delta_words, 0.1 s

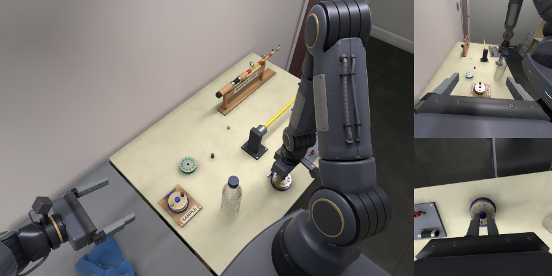R 236 835 421, 1 100 0, -73 0 -69, 15. L -228 605 245, 70 35 62, 67 -2 -74, 110. Base. Camera 882, -2 82 57, 100 2 0

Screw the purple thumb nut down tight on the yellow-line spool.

R right 2 down 2 away 1 cw 26 close 8 L right 0 tipaway 0 B500500500
